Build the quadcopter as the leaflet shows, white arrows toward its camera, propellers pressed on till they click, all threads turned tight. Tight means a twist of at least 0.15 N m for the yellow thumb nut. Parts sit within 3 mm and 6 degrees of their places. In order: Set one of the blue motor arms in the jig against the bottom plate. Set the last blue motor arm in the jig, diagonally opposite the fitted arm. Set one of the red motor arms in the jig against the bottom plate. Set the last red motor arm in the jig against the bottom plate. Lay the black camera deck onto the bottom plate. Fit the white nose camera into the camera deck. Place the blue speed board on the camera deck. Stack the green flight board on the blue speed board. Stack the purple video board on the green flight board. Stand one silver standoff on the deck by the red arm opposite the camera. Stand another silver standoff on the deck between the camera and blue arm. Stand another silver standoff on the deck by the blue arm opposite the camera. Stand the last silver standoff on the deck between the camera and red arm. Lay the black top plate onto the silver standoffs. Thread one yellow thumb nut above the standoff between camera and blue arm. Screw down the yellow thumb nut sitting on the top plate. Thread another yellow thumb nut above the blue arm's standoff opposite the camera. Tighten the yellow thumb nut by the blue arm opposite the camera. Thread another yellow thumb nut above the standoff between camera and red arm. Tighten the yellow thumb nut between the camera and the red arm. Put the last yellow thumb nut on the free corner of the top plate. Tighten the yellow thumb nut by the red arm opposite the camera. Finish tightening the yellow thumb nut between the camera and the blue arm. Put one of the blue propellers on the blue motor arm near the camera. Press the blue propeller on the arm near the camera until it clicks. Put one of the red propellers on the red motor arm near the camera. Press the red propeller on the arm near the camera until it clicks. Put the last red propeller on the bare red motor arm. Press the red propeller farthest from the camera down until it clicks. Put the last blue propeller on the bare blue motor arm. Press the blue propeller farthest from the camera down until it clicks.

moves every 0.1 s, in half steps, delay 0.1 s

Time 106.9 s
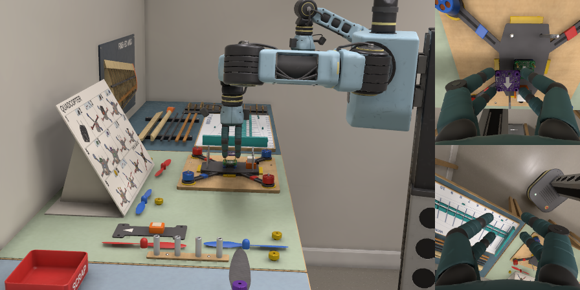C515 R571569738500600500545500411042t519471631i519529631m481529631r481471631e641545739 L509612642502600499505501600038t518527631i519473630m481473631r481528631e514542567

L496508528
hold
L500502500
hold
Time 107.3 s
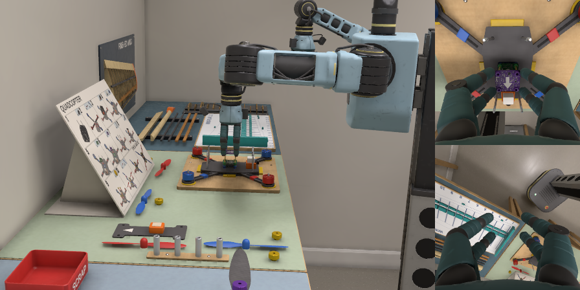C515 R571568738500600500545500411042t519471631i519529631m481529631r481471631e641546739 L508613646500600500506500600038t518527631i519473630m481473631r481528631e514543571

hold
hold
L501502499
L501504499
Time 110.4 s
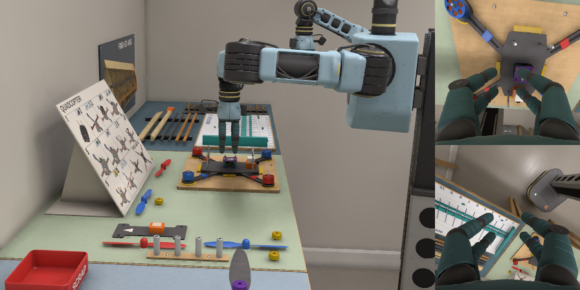C515 R571569738500600500545500411042t519471631i519529631m481529631r481471631e641546739 L505608631500600501491499600028t518523631i519478630m481478630r481522631e514540552

L470500334499454499500i500504499
L471502332499454499500t501500500i500500501m500501500r500499500e555500360
L471504332499454499500t500498500i500505499m500504499r500495499e565500373
L470502331497454500500t500501501i500499501m500500501r500500501
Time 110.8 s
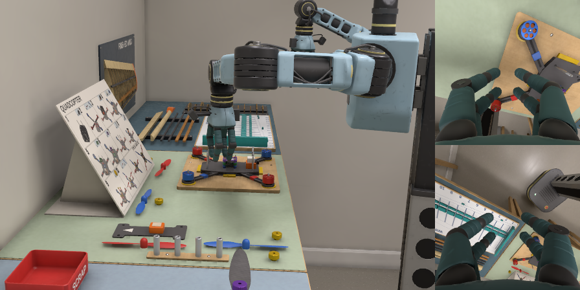C515 R571568738500600500545500411042t519471631i519529631m481529631r481471631e641545739 L500607604500600501466499594022t519519630i519481630m481482630r481518630e522540528

L470504331497452500500t500497500i500504499m500505499r500495499
L468502332497452500500t500501501i500498501m500498501r500503501
L471504332499452499500
L471502332499454499500i500498501
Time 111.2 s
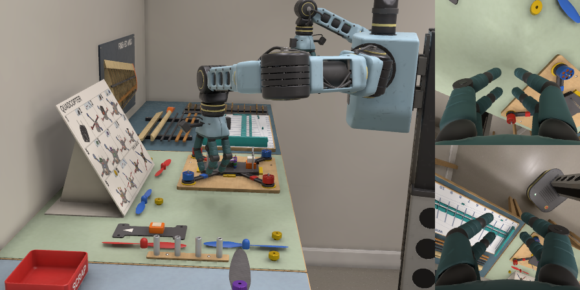C515 R571568738500600500545500411042t519471631i519529631m481529631r481471631e641546739 L494608577500600501442499581019t519518631i519482630m481484630r481516630e537542510

L471502332497454500500
L470502331497454500500
L470504331497452500500
L470504331497452500500
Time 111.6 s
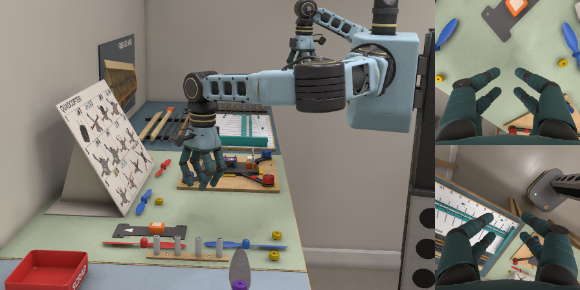C515 R571568738500600500545500411042t519471631i519529631m481529631r481471631e641546739 L489608549500600501423499563022t519519631i519481631m481482631r481519631e550544501

L470504334497454500500
L471504341499456501500
L475508356499460501500
L483514392499470501500
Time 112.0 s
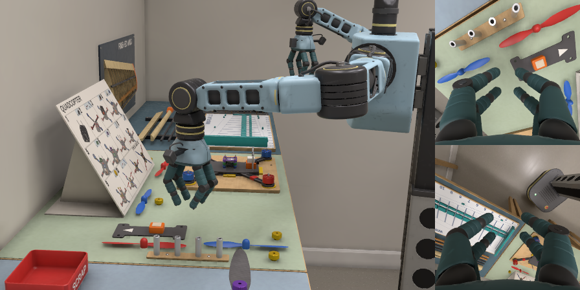C515 R571568738500600500545500411042t519471631i519529631m481529631r481471631e641546739 L483609520500600501408500539022t519519631i519481631m481482631r481519631e556545498

L489520430497480500500
L495516463
hold
hold
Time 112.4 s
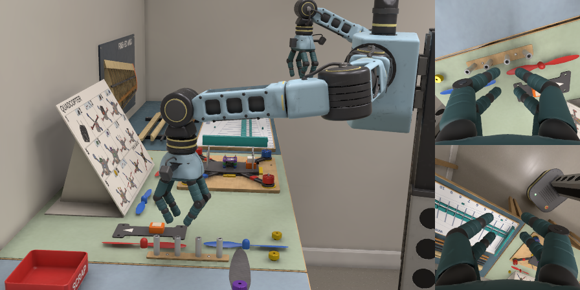C515 R571568738500600500545500411042t519471631i519529631m481529631r481471631e641546739 L481612511500600501405500531022t519519631i519481631m481482631r481519631e556546498

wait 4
L501498501
hold
hold
L501510501
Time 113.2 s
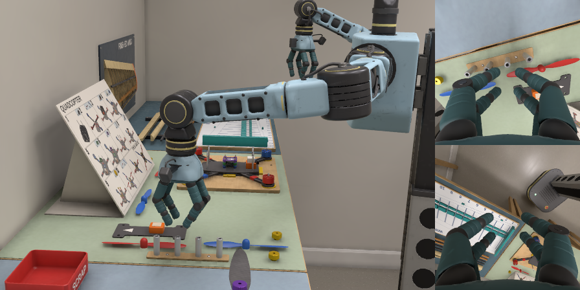C515 R571568738500600500545500411042t519471631i519529631m481529631r481471631e641546739 L481612511500600500405500530022t519519631i519481631m481482631r481519631e556546498

L503524500
L503538500
L503542497
L501538499
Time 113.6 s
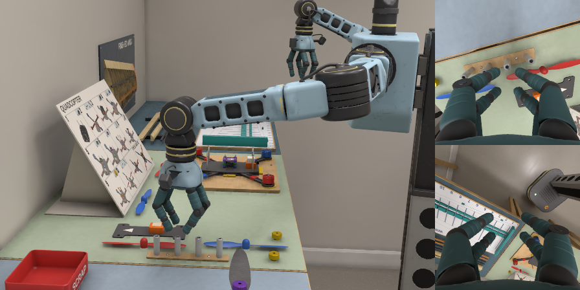C515 R571568738500600500545500411042t519471631i519529631m481529631r481471631e641546739 L481617511500600500405500530022t519519631i519481631m481482631r481519631e555546499

L501530499500500503500
L503518500
hold
hold
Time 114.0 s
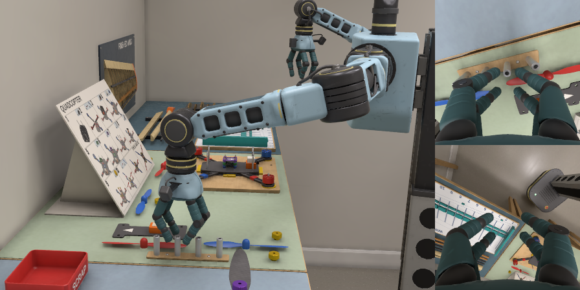C515 R571568738500600500545500411042t519471631i519529631m481529631r481471631e641546739 L481621511500600500405500530022t519519631i519481631m481482631r481519631e554546499

hold
Lt500495500i500505500m500504500r500495500
L503498497
Lt500494500r500495500
Lt500494500i500505500m500504500r500495500
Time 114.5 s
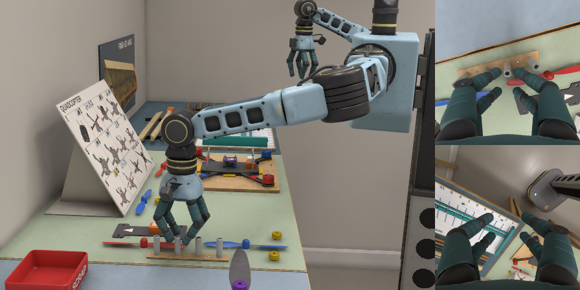C515 R571568738500600500545500411042t519471631i519529631m481529631r481471631e641546739 L481621511499600500405499530014t519515631i519485631m481484631r481515631e555546499

Li500505500m500504500r500495500
Lm500504500
Lt500497499i500503499m500502499r500498499
L501500501t500494497i500507496m500505497r500494497
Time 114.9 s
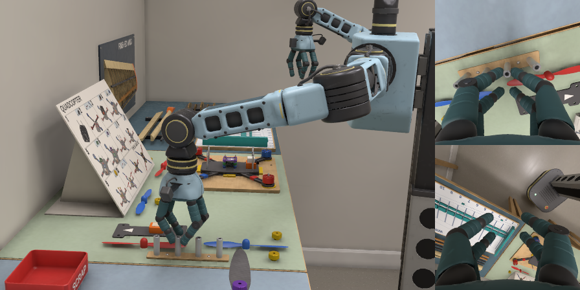C515 R571568738500600500545500411042t519471631i519529631m481529631r481471631e641546739 L481621510499600500405499530008t519512632i519487632m481489631r481510631e555546499

Lt500491496i500512494m500509496r500490495
Li500513494m500509496
Lt500492497i500513495r500493497
Li500513495m500506498
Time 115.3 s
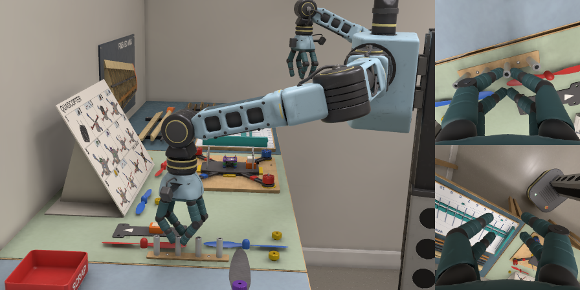C515 R571568738500600500545500411042t519471631i519529631m481529631r481471631e641546739 L481621511499600500405499530006t519510631i519488631m481493629r481505628e555546499

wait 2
L501484499
L503464503
L504438524500504500500
L507422554500508500500
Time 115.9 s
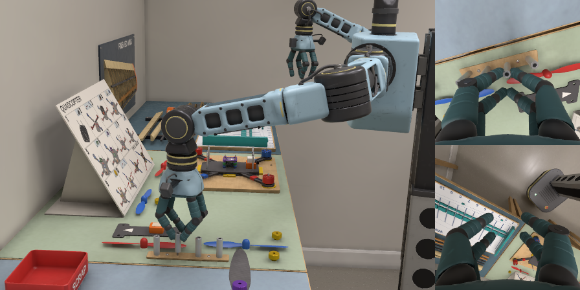C515 R571568738500600500545500411042t519471631i519529631m481529631r481471631e641546739 L481617511499600500405499531006t519510631i519488631m481493629r481506629e556546498

L511430597499516499500
L516448631499520499500
L517470655501524499500
L518482665501526499500
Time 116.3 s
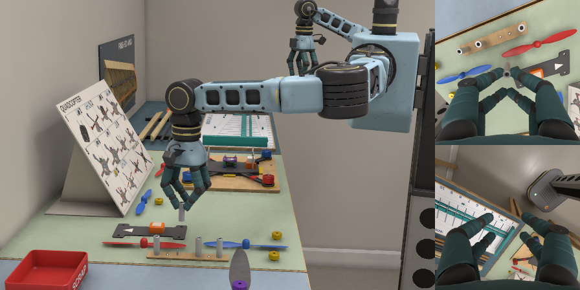C515 R571568738500600500545500411042t519471631i519529631m481529631r481471631e641546739 L483607530499600499408500540006t519510631i519488631m481493629r481506629e553545499

L520488668501526499500
L520488668501526499500e427492544
Re500494500 L522488669501526499500e419488554
L519488669501526499500e414488570
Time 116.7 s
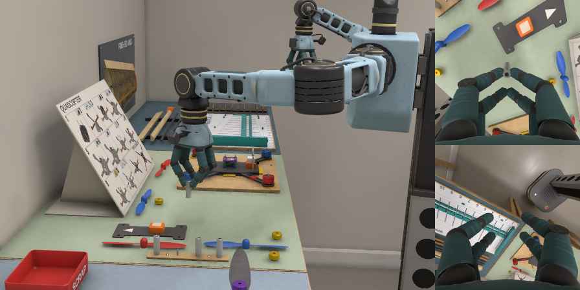C515 R571568738500600500545500411042t519471631i519529631m481529631r481471631e641545739 L486605558500600499415500553006t519510631i519488631m481493629r481506629e542544506

L519490669501526499500e413490577
L519488669501526499500e414490589
L520488668501526499500
L520488668503526500500
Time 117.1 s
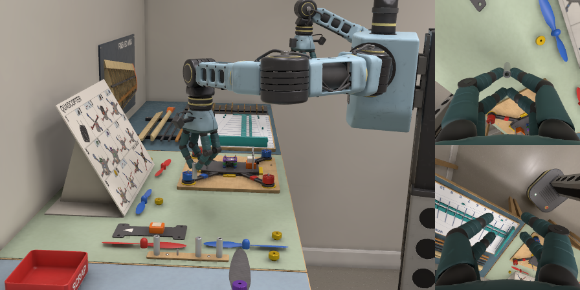C515 R571569738500600500545500411042t519471631i519529631m481529631r481471631e641546739 L489603589500600499426501567006t519510631i519488631m481493629r481506629e527542520

L520488668503526500500
L520490668503526500500
L520490668501526499500
L520490668503526500500e462490652
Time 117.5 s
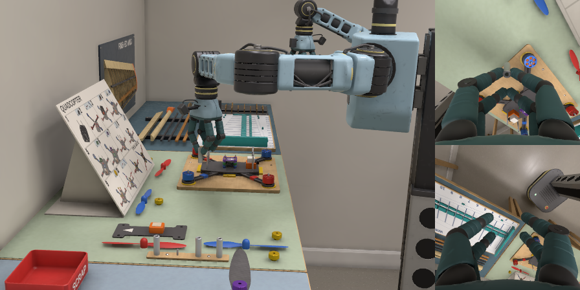C515 R571568738500600500545500411042t519471631i519529631m481529631r481471631e641546739 L492601614501600499435501576006t519510631i519488631m481493629r481506629e516542542

L519488669503526500500e475492658
L519488666501526501500
L519492658501524501500
L518498642501522501500
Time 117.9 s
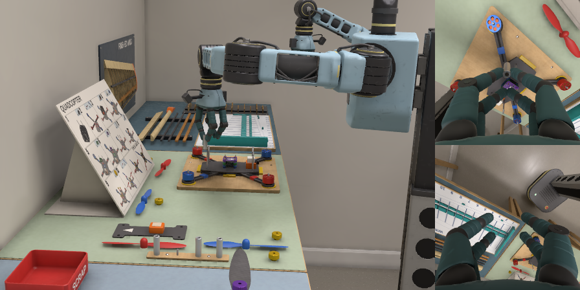C515 R571569738500600500545500411042t519471631i519529631m481529631r481471631e641546739 L495600641501600498447502585006t519510631i519488631m481493629r481506629e514541568

L512506606503516500500
L508514567504512502500
L503512533
hold
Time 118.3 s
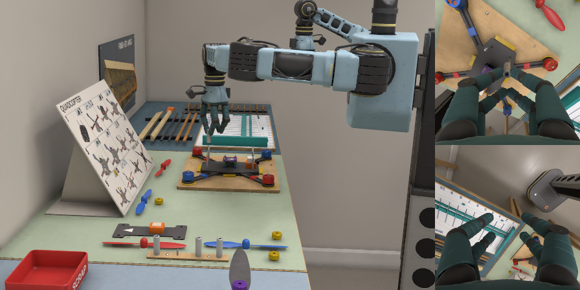C515 R571569738500600500545500411042t519471631i519529631m481529631r481471631e641546739 L496601656501600499454501589006t519510631i519488631m481493629r481506629e516542582

L501502501
hold
hold
hold
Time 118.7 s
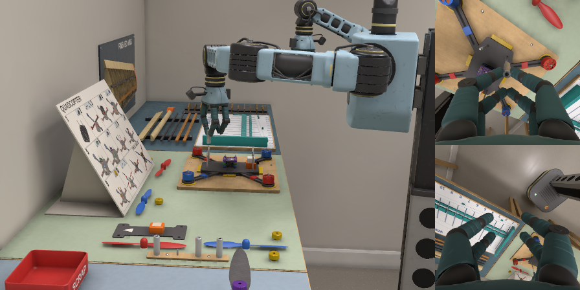C515 R571569738500600500545500411042t519471631i519529631m481529631r481471631e641546739 L496601656500600500454500589006t519510631i519488631m481493629r481506629e517542582

hold
L502500493
hold
hold
hold
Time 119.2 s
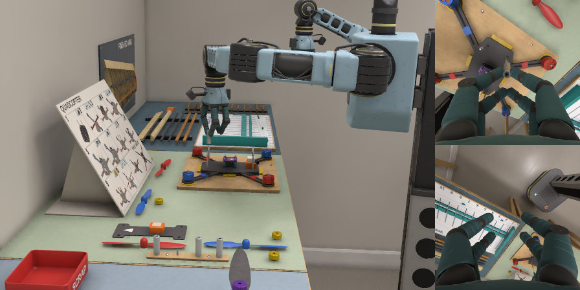C515 R571569738500600500545500411042t519471631i519529631m481529631r481471631e641546739 L496602656500600500454500589006t519510631i519488631m481493629r481506629e516542582

hold
L501500499
L501504499497500500500
L500510497
L502514496
L503518497
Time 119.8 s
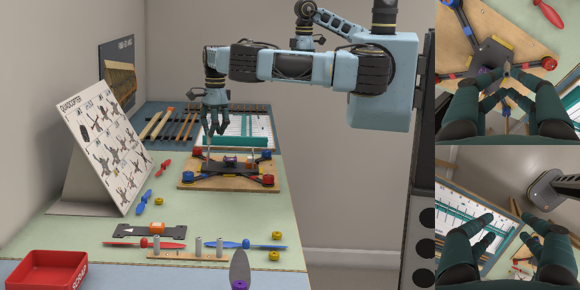C515 R571569738500600500545500411042t519471631i519529631m481529631r481471631e641546739 L496603656501600499454502589006t519510631i519488631m481493629r481506629e517543583

L503522497
L503530497
L500536497
L500544497
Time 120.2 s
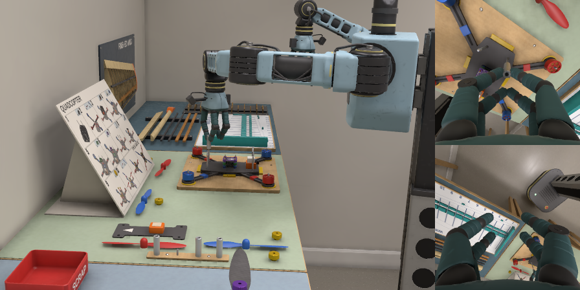C515 R571569738500600500545500411042t519471631i519529631m481529631r481471631e641546739 L496607656501600498454502589006t519510631i519488631m481493629r481506629e517545583

L500546497
L503540497
L503532497
L500522497
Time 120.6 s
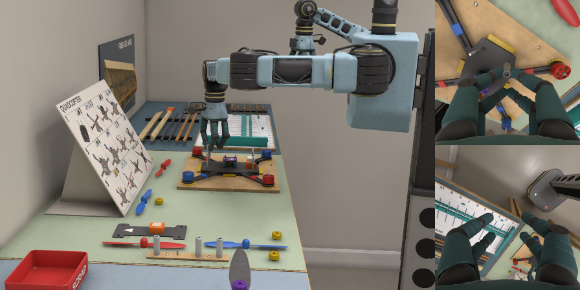C515 R571569738500600500545500411042t519471631i519529631m481529631r481471631e641546739 L496614656501600498454502589006t519510631i519488631m481493629r481506629e517549584

L500516497
L501510499
hold
hold
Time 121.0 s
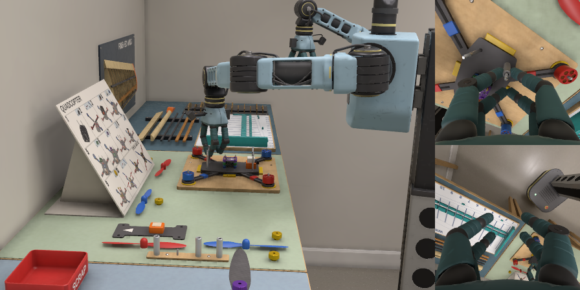C515 R571569738500600500545500411042t519471631i519529631m481529631r481471631e641546739 L496617656500600498454502589006t519510631i519488631m481493629r481506629e517550584

hold
Lt500496499i500507498m500503499r500497499
L500498497t499500500i500499500m500501500r500501500
L502496496t500502500i500498500m500498500r500502500
L502492496t500504500i500496500m500496500r500504500
L503482497t500508500i500493500m500492501r500508501
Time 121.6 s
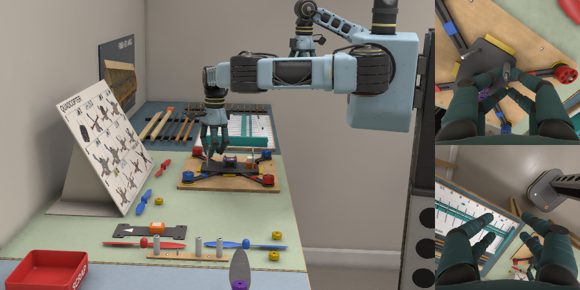C515 R571569738500600500545500411042t519471631i519529631m481529631r481471631e641546739 L496617656500600498454502589010t518512631i519485631m481492629r481507629e517549584

L501472499m500492502r500509502
L501474499t500505500i500498500m500492502r500508502
Lr500506501
Li500501500
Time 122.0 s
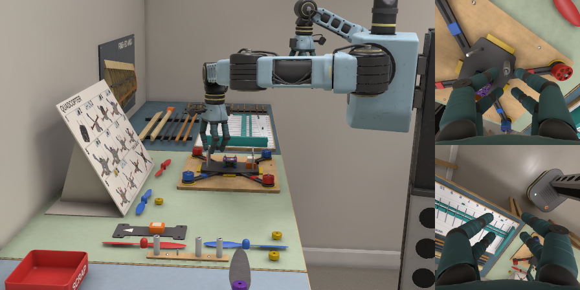C515 R571569738500600500545500411042t519471631i519529631m481529631r481471631e641546739 L496613656500600499454501589022t518519631i519480631m481484631r481516631e517548584

L502498496m500498500
hold
hold
L502482496
L500462486500496500500
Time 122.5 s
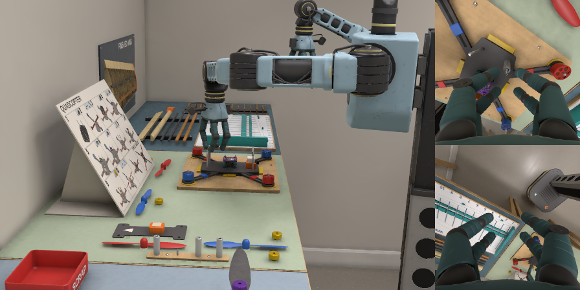C515 R571569738500600500545500411042t519471631i519529631m481529631r481471631e641546739 L496613656500600498454502589022t518519631i519481631m481481631r481518631e517547583

L500442453500486500500
L497434415500474500500
L494448371500462500500
L492472340501452499500
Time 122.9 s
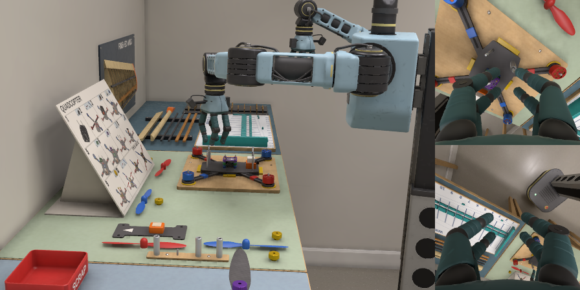C515 R571569738500600500545500411042t519471631i519529631m481529631r481471631e641546739 L496604648500600499447501584022t518519631i519481631m481481631r481519631e514542571

L493494323501446499500
L493504317499444499500
L494508316499444499500
L494510316499444499500
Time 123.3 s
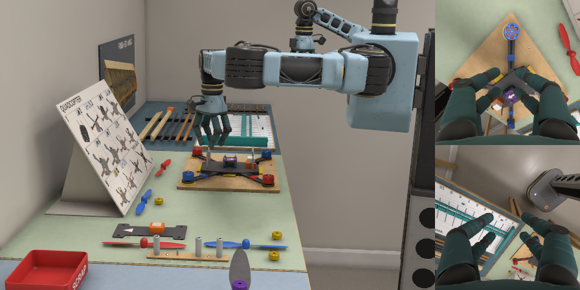C515 R571568738500600500545500411042t519471631i519529631m481529631r481471631e641546739 L494603620500600500424500565022t518519631i519481631m481481631r481519631e516542543

L494510316499444499500e568498353
L493510317499444499500
L493510317499444499500
L493510317499444499500
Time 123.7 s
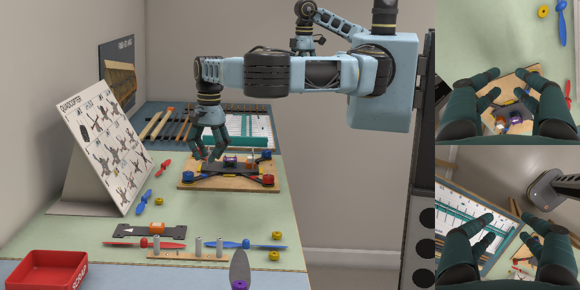C515 R571569738500600500545500411042t519471631i519529631m481529631r481471631e641546739 L492604586500600501406500534022t518519631i519481631m481481631r481519631e528542519

L494512316499444499500
L494512316497442500500
L494510316497442500500
L493510317497444500500
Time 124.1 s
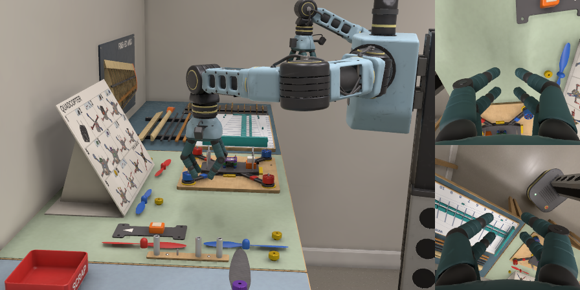C515 R571568738500600500545500411042t519471631i519529631m481529631r481471631e640546739 L491606560500600501400500506022t518519631i519481631m481481631r481519631e546545503

L493510317497444500500
L494512319497444500500
L494512324497446500500
L496516339497450500500
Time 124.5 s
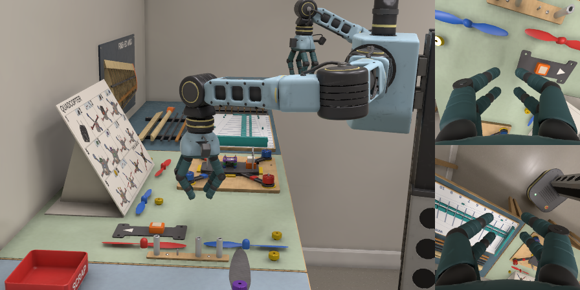C515 R571568738500600500545500411042t519471631i519529631m481529631r481471631e640546739 L489608527500600501404500471022t518519631i519481631m481481631r481519631e559546497

L497520377497462500500
L500522418499476501500
L500518456499488501500
hold
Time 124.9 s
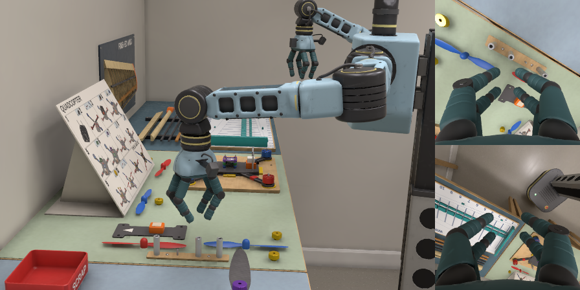C515 R571568738500600500545500411042t519471631i519529631m481529631r481471631e640546739 L488611511500600501411500455022t518519631i519481631m481481631r481519631e562546496

hold
hold
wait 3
L501500501
L503500503
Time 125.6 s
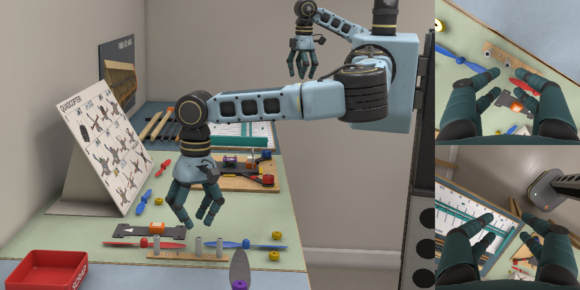C515 R571568738500600500545500411042t519471631i519529631m481529631r481471631e640546739 L488612510500600500411500454022t518519631i519481631m481481631r481519631e562546496

hold
L501498501
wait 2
L501512499
L503524497
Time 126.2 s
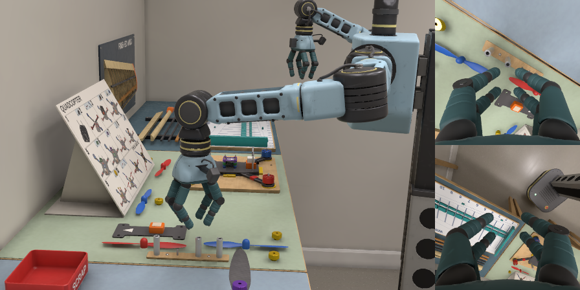C515 R571568738500600500545500411042t519471631i519529631m481529631r481471631e640546739 L488612510500600500411500454022t518519631i519481631m481481631r481519631e562546496

L503538497
L503542497500498500500
L501538499
L503530500
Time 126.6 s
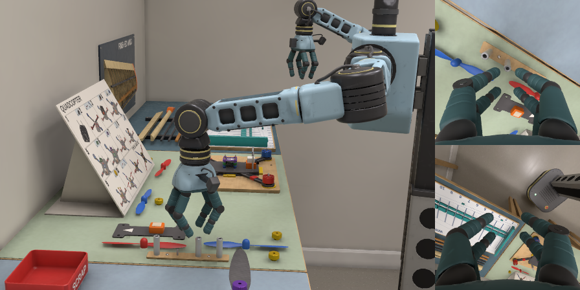C515 R571568738500600500545500411042t519471631i519529631m481529631r481471631e640546739 L488618510500600500411500454022t518519631i519481631m481481631r481519631e561546496

hold
L503508500
hold
hold
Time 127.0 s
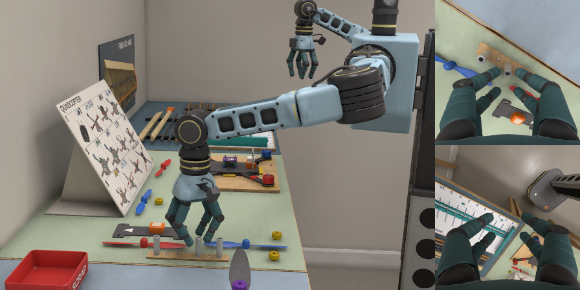C515 R571568738500600500545500411042t519471631i519529631m481529631r481471631e640546739 L488621510500600500411500454022t518519631i519481631m481481631r481519631e561546496

hold
Lt500495500i500505500m500504500r500496500
hold
Lt500495500i500505500m500504500
Lt500495500i500505500m500504500r500496500
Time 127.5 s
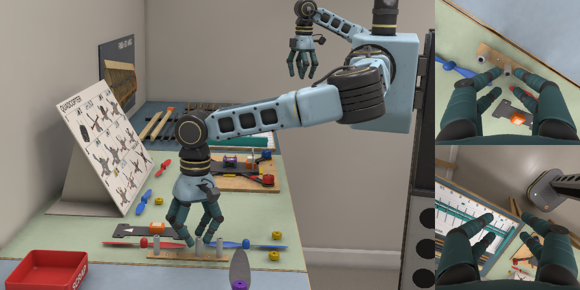C515 R571568738500600500545500411042t519471631i519529631m481529631r481471631e640546739 L488621510500600500411500454014t518515631i519484631m481484631r481516631e561546496

Lt500495500i500505500m500504500r500496500
Lm500504500r500496500
Lt500498499i500503498m500502499r500499499
Lt500496497i500508496m500506497r500495497
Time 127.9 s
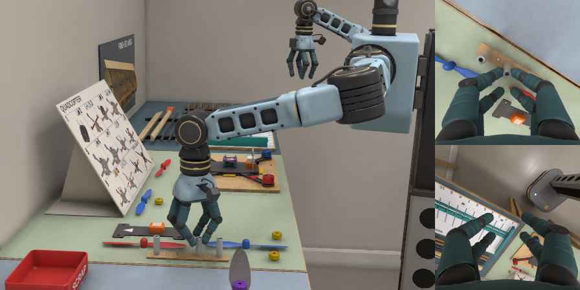C515 R571568738500600500545500411042t519471631i519529631m481529631r481471631e640546739 L488621510500600500411500454008t518512632i519487632m481488631r481512631e561546496

Lt500492496i500513494m500510496r500491496
Lm500509496r500490496
Li500513495
Lm500505498
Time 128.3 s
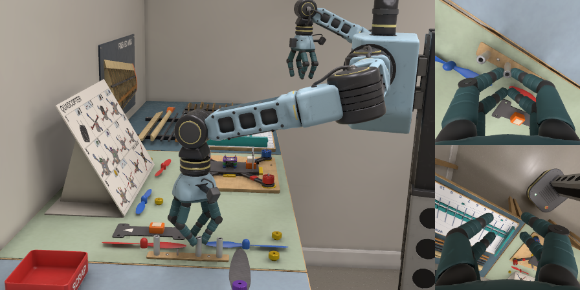C515 R571568738500600500545500411042t519471631i519529631m481529631r481471631e640546739 L488621510500600500411500454006t518511630i519488631m481494628r481506628e561546496

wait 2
L501482501
L503466506500502500500
L512450536500508500500
L521446571500516500500
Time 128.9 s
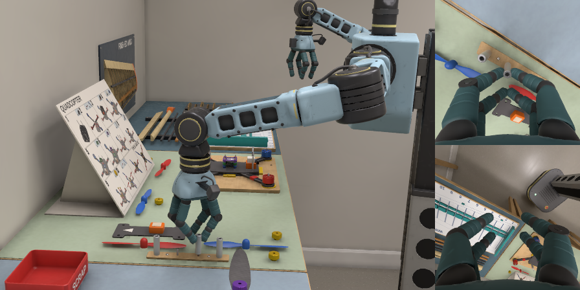C515 R571568738500600500545500411042t519471631i519529631m481529631r481471631e640546739 L488618510500600500411500454006t518511630i519488631m481494628r481506628e562546496

L532452613500524500500
L540466641500528500500
L545476658500532497500
L546482663501534499500
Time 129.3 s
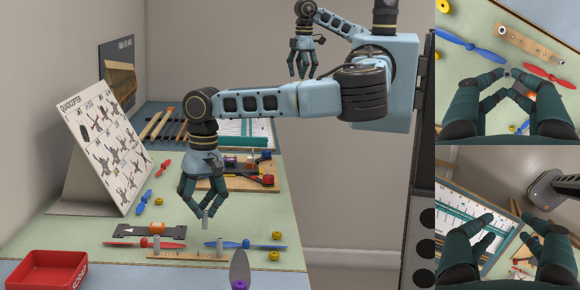C515 R571568738500600500545500411042t519471631i519529631m481529631r481471631e640546739 L493611529499600500406499466006t518511630i519488631m481494628r481506628e561545496

L547484664501534499500
L547484664501534499500e427496533
L547484667503534497500
L547484667503534497500
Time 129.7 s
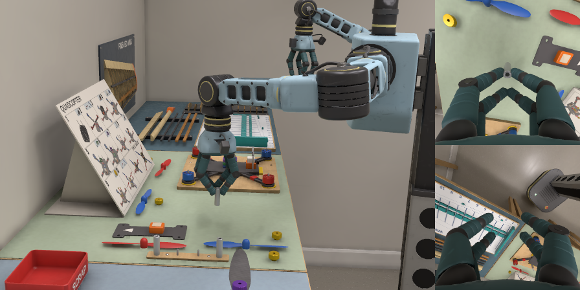C515 R571568738500600500545500411042t519471631i519529631m481529631r481471631e641545739 L500608556500600499401500485006t518511630i519488631m481494628r481506628e550545501

L547484667503534497500
L547484664501534499500
L546484665501534499500
Re499500501 L547484667501534499500e396462623
